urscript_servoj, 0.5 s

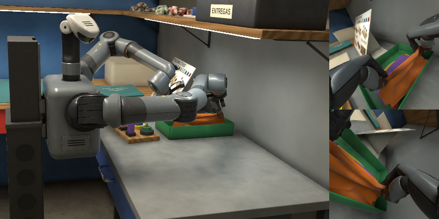R joints 88 25 -68 68 85 -46 -21, 710 133 88, 36 6 -93, 23 96 15, 0, tips 13 39 122, 24 50 125, 6 58 121, -14 43 56. L joints 116 68 -103 117 -107 86 -36, 533 154 81, 36 -15 -92, -42 -91 -2, 0, tips 12 -45 121, 24 -52 126, 6 -61 121, -14 -43 56. Torso joints 460. Base. Camera -148 -1466 549, 34 91 -24, 94 -34 5
servoj([1.5354, 0.4423, -1.1822, 1.1872, 1.4778, -0.7981, -0.3670]) # right
rq_move(255) # right
set_thumb([0.013, 0.039, 0.122]) # right
set_index([0.024, 0.050, 0.125]) # right
set_middle([0.006, 0.058, 0.121]) # right
set_ring([-0.014, 0.043, 0.056]) # right
servoj([2.0282, 1.1890, -1.8015, 2.0428, -1.8739, 1.5000, -0.6368]) # left
rq_move(255) # left
set_thumb([0.012, -0.045, 0.121]) # left
set_index([0.024, -0.052, 0.126]) # left
set_middle([0.006, -0.061, 0.121]) # left
set_ring([-0.014, -0.043, 0.056]) # left
set_torso([0.460])
set_base([0.000, 0.000, 0.0000])

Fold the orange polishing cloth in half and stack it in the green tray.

servoj([1.5477, 0.4010, -1.1865, 1.1435, 1.4736, -0.8021, -0.3690]) # right
set_thumb([0.020, 0.065, 0.110]) # right
set_index([0.022, 0.031, 0.116]) # right
set_middle([0.006, 0.055, 0.120]) # right
set_ring([-0.013, 0.042, 0.056]) # right
servoj([2.0233, 1.2177, -1.8052, 2.0524, -1.8792, 1.4865, -0.6496]) # left
set_thumb([0.021, -0.070, 0.109]) # left
set_index([0.022, -0.031, 0.116]) # left
set_middle([0.006, -0.058, 0.120]) # left
set_ring([-0.013, -0.042, 0.057]) # left
set_base([0.000, 0.000, 0.0001])
